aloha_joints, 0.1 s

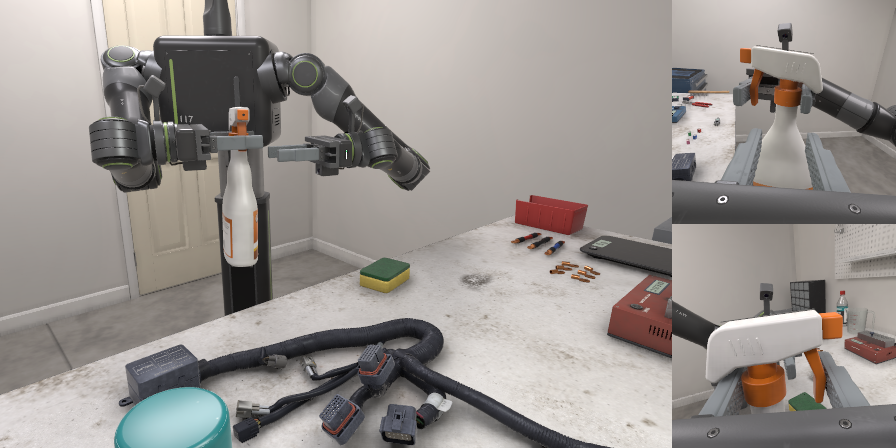R joints 52 -16 61 86 -92 -69, 524 192 282, -41 91 0, 91 41 0, 63. L joints 2 49 117 120 -42 -60, 483 232 253, 50 -86 0, -86 -50 0, 41. Torso joints 781. Camera 1280 377 361, -96 -5 -28, -6 100 1
[0.033, 0.853, 2.049, 2.091, -0.730, -1.055, 0.37, 0.913, -0.275, 1.056, 1.501, -1.609, -1.211, 0.58, 0.781]

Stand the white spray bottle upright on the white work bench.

[0.042, 0.835, 2.051, 2.062, -0.736, -1.033, 0.37, 0.914, -0.275, 1.060, 1.500, -1.610, -1.203, 0.55, 0.781]
